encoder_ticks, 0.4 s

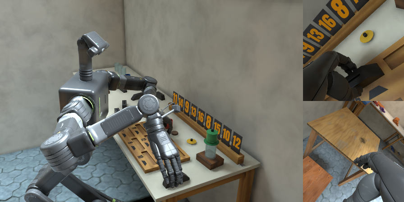R joints 124 81 -97 107 -116 102 -107, 425 -505 290, 1 1 -100, 57 -82 0, 96, tips 15 -12 123, 21 106 124, 4 106 125, -13 107 122, -28 104 102. L joints 73 39 -89 128 38 -108 111, 393 153 49, -4 3 -100, -88 -47 2, 27, tips 16 -24 124, 24 -66 125, 6 -66 125, -10 -42 56, -22 -42 51. Torso joints 267. Base. Camera 429 -1226 850, -7 92 -40, 100 8 -1
3455,2964,941,3265,729,3205,832,96,15,-12,123,21,106,124,4,106,125,-13,107,122,-28,104,102,2878,2491,1033,3509,2479,818,3315,27,16,-24,124,24,-66,125,6,-66,125,-10,-42,56,-22,-42,51,267,0,0,2048

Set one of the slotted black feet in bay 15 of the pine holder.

3455,2964,941,3265,729,3205,832,96,15,-12,123,21,106,124,4,106,125,-13,107,122,-28,104,102,2870,2490,1027,3505,2468,824,3317,13,16,-25,123,24,-65,125,6,-65,125,-10,-43,56,-21,-41,51,267,0,0,2048
